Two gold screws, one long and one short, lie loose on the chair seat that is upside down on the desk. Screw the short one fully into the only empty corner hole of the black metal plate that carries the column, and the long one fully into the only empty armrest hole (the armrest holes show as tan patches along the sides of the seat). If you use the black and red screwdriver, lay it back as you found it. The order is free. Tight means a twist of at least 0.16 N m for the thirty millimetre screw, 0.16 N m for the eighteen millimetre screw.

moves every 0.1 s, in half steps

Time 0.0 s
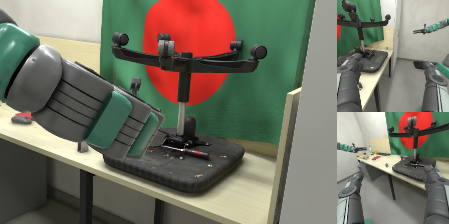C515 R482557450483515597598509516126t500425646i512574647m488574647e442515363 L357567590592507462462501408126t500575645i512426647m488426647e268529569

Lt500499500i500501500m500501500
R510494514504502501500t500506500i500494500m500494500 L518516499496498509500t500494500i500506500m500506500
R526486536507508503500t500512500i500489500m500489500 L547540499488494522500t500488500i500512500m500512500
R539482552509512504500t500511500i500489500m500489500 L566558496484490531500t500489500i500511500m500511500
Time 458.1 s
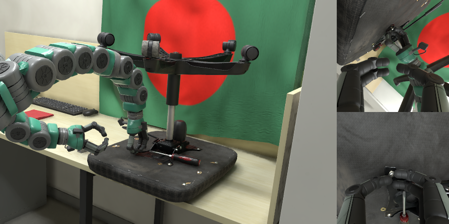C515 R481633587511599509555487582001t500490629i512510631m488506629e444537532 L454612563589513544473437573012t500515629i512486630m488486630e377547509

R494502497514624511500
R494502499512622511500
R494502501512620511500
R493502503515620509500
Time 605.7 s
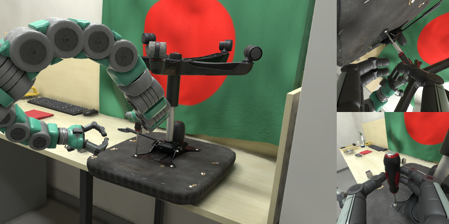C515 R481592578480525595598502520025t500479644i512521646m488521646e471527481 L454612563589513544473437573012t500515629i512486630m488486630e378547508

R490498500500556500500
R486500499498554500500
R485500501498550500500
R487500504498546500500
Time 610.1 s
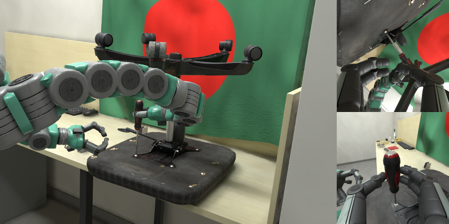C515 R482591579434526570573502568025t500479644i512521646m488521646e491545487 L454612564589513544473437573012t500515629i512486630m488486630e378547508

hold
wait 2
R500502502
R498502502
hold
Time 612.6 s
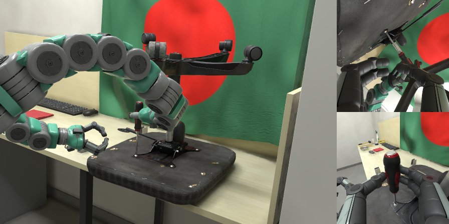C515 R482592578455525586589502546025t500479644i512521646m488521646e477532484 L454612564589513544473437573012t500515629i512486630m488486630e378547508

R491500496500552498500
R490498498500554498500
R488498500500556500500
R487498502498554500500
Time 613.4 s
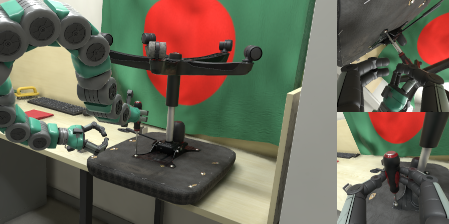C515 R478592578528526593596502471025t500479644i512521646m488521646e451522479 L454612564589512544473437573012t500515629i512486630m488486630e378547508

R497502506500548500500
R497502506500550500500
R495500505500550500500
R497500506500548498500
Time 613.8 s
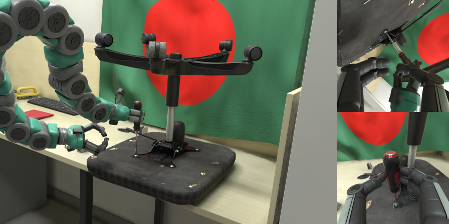C515 R478592578556526578581502441025t500479644i512521646m488521645e431519494 L454612564589513544473437573012t500515629i512486630m488486630e378547508

R497500507500544498500
R498500508500538500500
R499500506500532500500e441506552
R501500506500524500500e455508542
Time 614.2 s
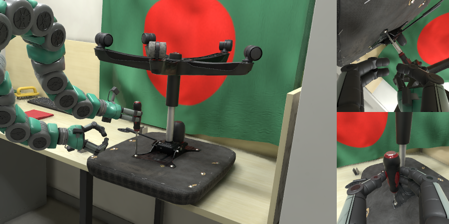C515 R477592579573526563565501424025t500479644i512521646m488520645e416519506 L454612564589513544473437573012t500515629i512486630m488486630e378547508

R501500504500514498500
R501498504
R504494503
R506488503502496500500
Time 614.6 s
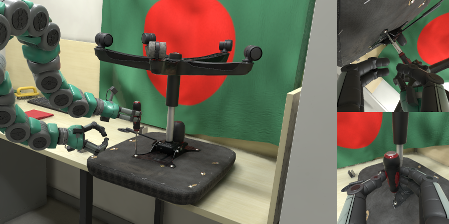C515 R477592579578526556558501419025t500479644i512521646m488520646e412520508 L454612564589513544473437573012t500515629i512486630m488486630e378547508

R508486502502484498500
R509488498500472498500
R509492496500460500500e551488449
R509494496502450500500e559490446
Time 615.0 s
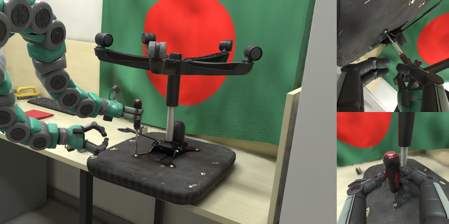C515 R478590579567526569571501430025t500479644i512521646m488520645e419517501 L454612564589513544473437573012t500515629i512486630m488486630e378547508

R511498494500446500500e571494447
R509500494500446500500e581500448
R511498496500446500500e584502455
R511498496500444500500e582508467
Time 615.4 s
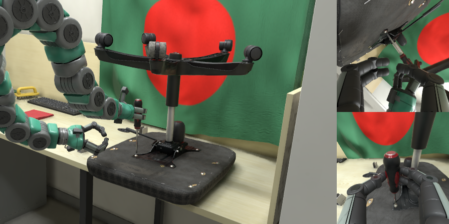C515 R479590579538525589592501460025t500479644i512521646m488520645e434517492 L454612564589513544473437573012t500515629i512486630m488486630e378547508

R513500496500440500500e589514472
R511500498500438502500e600522477
R513502498500438502500
R513500498502438500500
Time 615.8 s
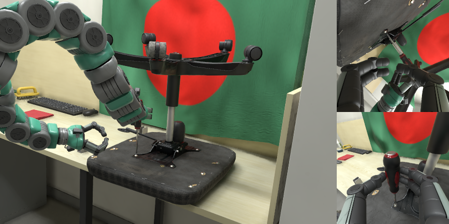C515 R480590578504526596600501495025t500479644i512521646m488520645e452520487 L454612564589513544473437573012t500515629i512486630m488486630e378547508

R508502500502438500500e610546489
R506502501502440502500e614550487
R508502502500446502500e610554489
R510502502502450500500e601558495
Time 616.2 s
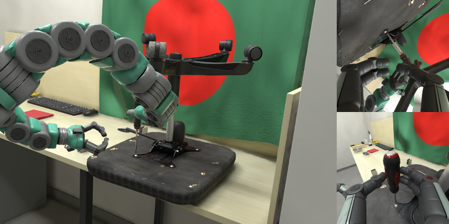C515 R481590579461526588592502540025t500479644i512521646m488520645e473530485 L454612564589513544473437573012t500515629i512486630m488486630e378547508

R509502504502452500500e589566505 L500500500
R510516500502452500500e586584517
R523544488496450499500e587608523 L500500500
R521538488496466499500
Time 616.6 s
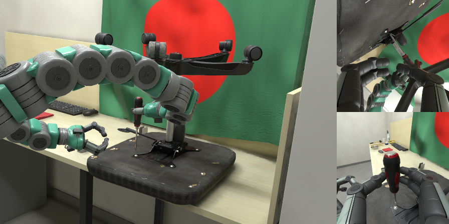C515 R483589579439526575578501562025t500479644i512521646m488520645e488540487 L454612563589513544473437573012t500515629i512486630m488486630e378547508

L500500500
R496502499
L500500500
R502498498
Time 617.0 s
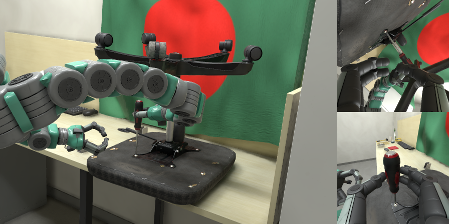C515 R482591579433526570573501569025t500479644i512521646m488520645e491545488 L454612563589513544472437573012t500515629i512486630m488486630e378547508

hold
R498498502 L500500500
hold
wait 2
R500502500
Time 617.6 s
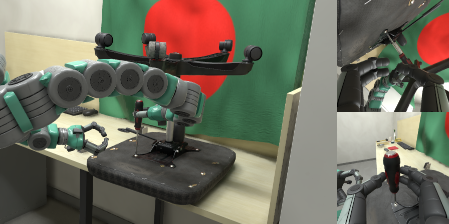C515 R482591579434525570573501568025t500479644i512521646m488520645e491545488 L454612564589513544473437573012t500515629i512486630m488486630e378547508

hold
hold
hold
R500502498
hold
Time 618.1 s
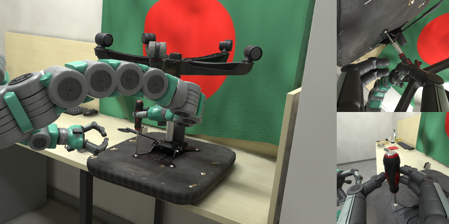C515 R482591579434525570573501568025t500479644i512521646m488520645e491545488 L454612564589513544473437573012t500515629i512486630m488486630e378547508

R500504500
hold
R500502500
hold
hold
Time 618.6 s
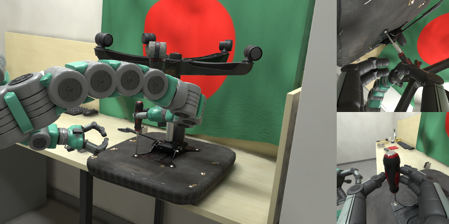C515 R482592578434525570573501568025t500479644i512521646m488520645e491545488 L454612564589513544473437573012t500515629i512486630m488486630e378547508

hold
R500500500500502500500
R500502500500504500500
R498502500500510500500
R498502498500518500500
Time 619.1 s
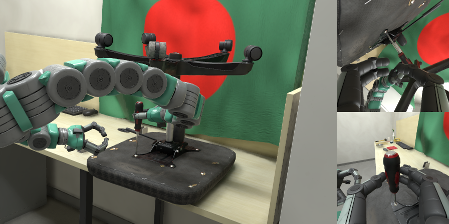C515 R482592578435525572574501567025t500479644i512521646m488520645e490544487 L454612564589513544473437573012t500515629i512486630m488486630e378547508

R496500497498524500500
R494500497498530500500
R494500497500536500500
R493500495500542500500
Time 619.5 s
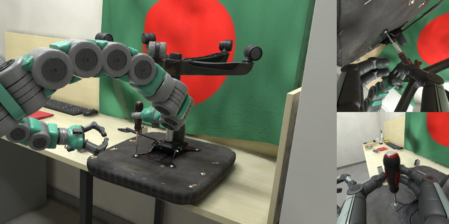C515 R482592578449525582585502552025t500479644i512521646m488520645e481535484 L454612564589513544473437573012t500515629i512486630m488486630e378547508

R493500497498548498500
R490500498498552498500
R490498498500554500500
R490500498500556500500
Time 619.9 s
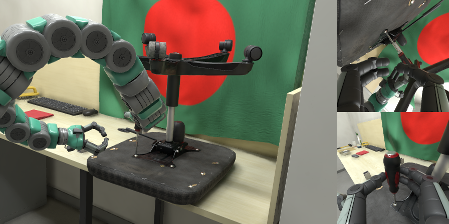C515 R481592578485525596599501515025t500479644i512521646m488520645e469526478 L454612564589512544473437573012t500515629i512486630m488486630e378547508

R488500500498552500500
R487500502498544500500
R489500504498538500500
R489500504498540500500
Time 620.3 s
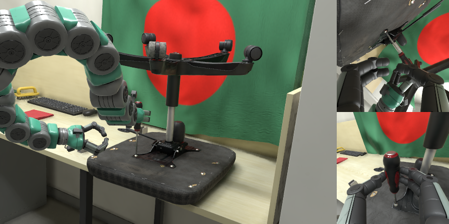C515 R479592578514525596599502485025t500479644i512521646m488520645e460525472 L454612564589513544473437573012t500515629i512486630m488486630e378547508

R493500503498542500500
R495502503498544498500
R499502506500548498500
R497502506500550500500
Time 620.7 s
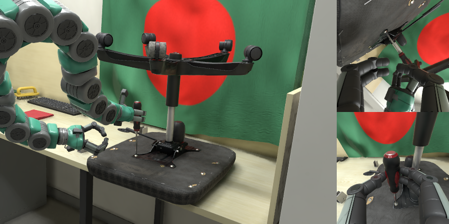C515 R478592578541526588591501458025t500479644i512521646m488520645e442521485 L454612564589513544473437573012t500515629i512486630m488486630e378547508

R497502506500548500500
R497502506500546498500
R497500507500542498500
R497502507500538498500
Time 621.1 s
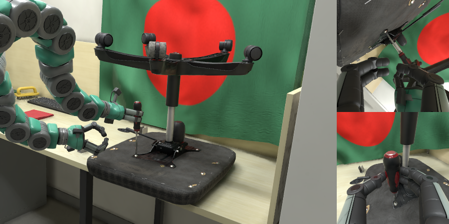C515 R477592579568526568570501429025t500479644i512521646m488520645e424520500 L454612564589513544473437573012t500515629i512486630m488486630e378547508

R499502506500530500500
R501500504500522498500
R503500505500514498500
R506498503
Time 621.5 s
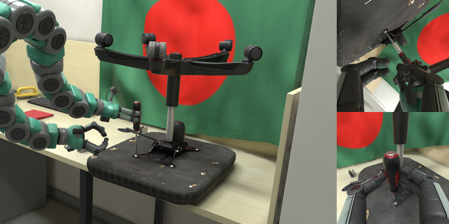C515 R477592579578526557559501419025t500479644i512521646m488520645e417521506 L454612564589513544473437573012t500515629i512486630m488486630e378547508

R506492501500500498500
R506488501502494498500
R508486502502482498500
R511488498500468500500
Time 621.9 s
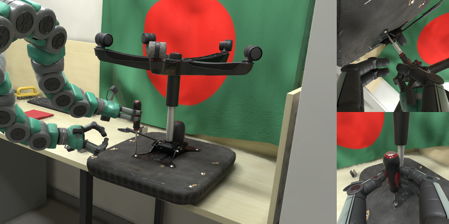C515 R477591579575526560562501422025t500479644i512521646m488520645e419520504 L454612564589513544473437573012t500515629i512486630m488486630e378547508

R511492496500456500500
R511494494502448498500e578492432
R511494494502444498500e577494437
R511496494500444500500e578496444
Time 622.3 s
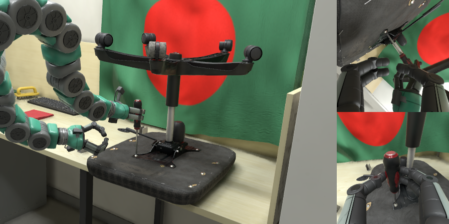C515 R478590579552525582585501447025t500479644i512521646m488520645e433518491 L454612564589513544473437573012t500515629i512486630m488486630e378547508

R511498496500446500500e583500449
R511498494500446500500e583506459
R515498497500446500500e578510476
R515498497500444500500e573516492
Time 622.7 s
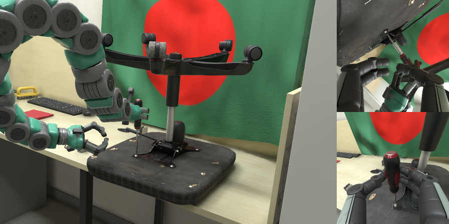C515 R479590578523525594597501476025t500479644i512521646m488520645e448518484 L454612564589513544473437573012t500515629i512486630m488486630e378547508

R511502498500442500500e577524501
R511500498500440500500e583532504
R510506500500442502500
R506504501500442502500
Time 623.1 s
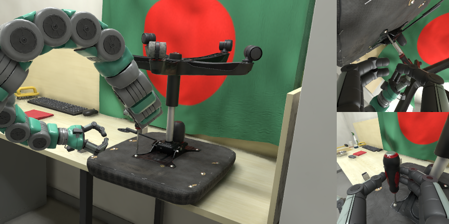C515 R481590578480526595598501520025t500479644i512521646m488520645e464524484 L454612564589513544472437573012t500515629i512486630m488486630e378547508

R504504501502444502500e598556500
R506502501502448500500e598560499
R510504502502452500500e591566505
R510516500500450500500e584582518
